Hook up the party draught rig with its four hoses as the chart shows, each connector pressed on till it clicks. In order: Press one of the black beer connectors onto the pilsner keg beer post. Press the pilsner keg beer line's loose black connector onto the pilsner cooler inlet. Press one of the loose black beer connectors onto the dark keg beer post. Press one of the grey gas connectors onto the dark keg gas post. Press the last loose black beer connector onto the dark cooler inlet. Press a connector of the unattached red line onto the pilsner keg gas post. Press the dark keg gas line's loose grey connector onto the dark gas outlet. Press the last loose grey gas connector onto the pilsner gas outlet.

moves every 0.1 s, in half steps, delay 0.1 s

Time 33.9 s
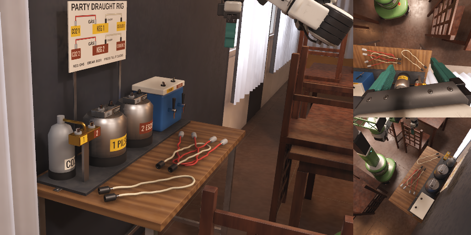C517 R545539583500600500487500401094e607517542

hold
R500502500
R500510500e500512500
R500524500e500524500
R500534500e500534500
R502542501e501540498
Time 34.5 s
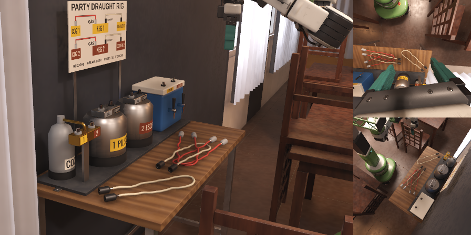C517 R545543583500600500487500401094e607521542

R502548501e501546498
R500550500e500550500
R500548500e500548500
R500546500e500548500
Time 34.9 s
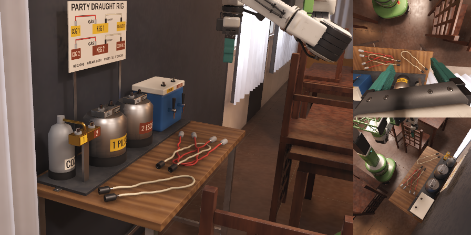C517 R545553583500600500487500401094e607531542

R502542501e500544500
R499542502e498542499
R500546500e500546500
R500546500e500546500
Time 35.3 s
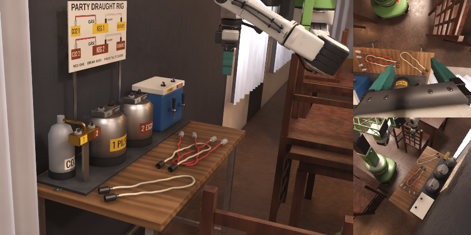C517 R545562583500600500487500401094e607538542

R502544501e500544500
R500542500e500544500
R500538500e500540500
R500534500e500534500
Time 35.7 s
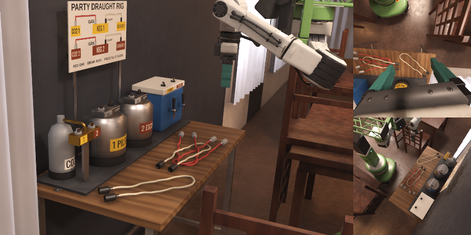C517 R545572583500600500487500401094e607550542

R500534500e500534500
R500534500e500534500
R500532500e498534499
R502538501e500538500
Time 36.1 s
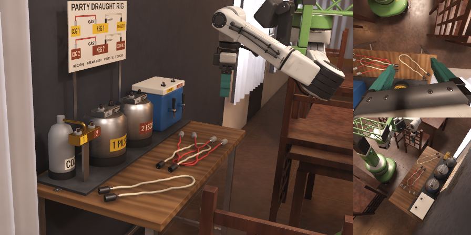C517 R545579583500600500487500401094e607555542

R502538501e498540499
R500528500e496532501
R499516502
hold
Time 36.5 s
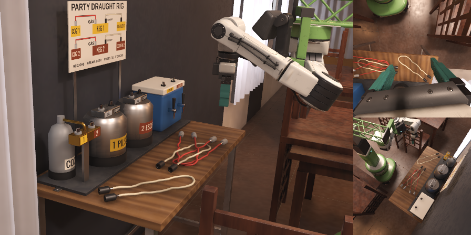C517 R545586583500600500487500401094e607564542

R500502500
hold
hold
hold
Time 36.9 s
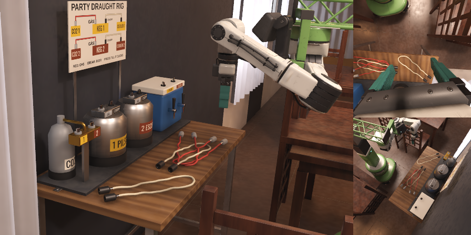C517 R545587583500600500487500401094e607564542

hold
R491502502501504502500
R479504502503508505500
R466506503504512509500e487506503
R455508506505516512500e489506501
R442510507506522516500e482512504
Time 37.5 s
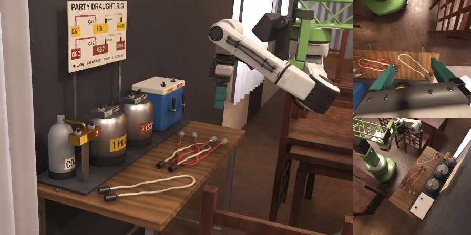C517 R541588584497600502482501402094e605565543

R430510506507526519500e476516506
R424516506505532520500e476516506
R415518506500536523500e469514508
R412522505498538524500e471516509
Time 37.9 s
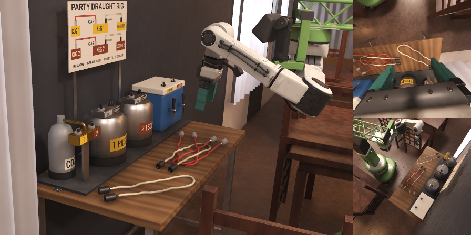C517 R525590585484598509460501408094e599568544

R410528504494542523500e468518510
R412532505485548523500e466514511
R415544506480552519500e461520514
R420548505475554516500e458514516
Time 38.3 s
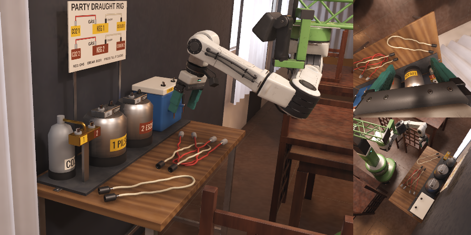C517 R506597586472595510433488426094e590571547

R424554504472558513500e458512518
R430558506466560511500e457510520
R434560507462562508500e457506520
R438562506461564506500
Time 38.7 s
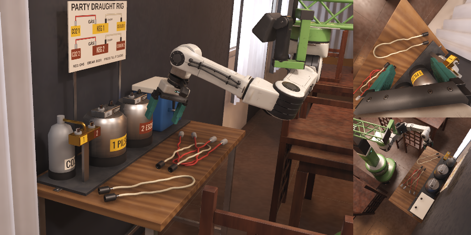C517 R492607587467594504414471459094e583573550

R443560505459564505500
R447558506460562504500
R448556507460562502500
R451554503458560501500
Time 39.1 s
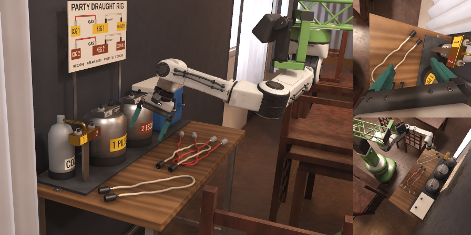C517 R478621589463592492408464517094e572574556

R458548503461556500500e467508524
R462544504461554498500e471512523
R465540505464550496500
R469538506468546497500
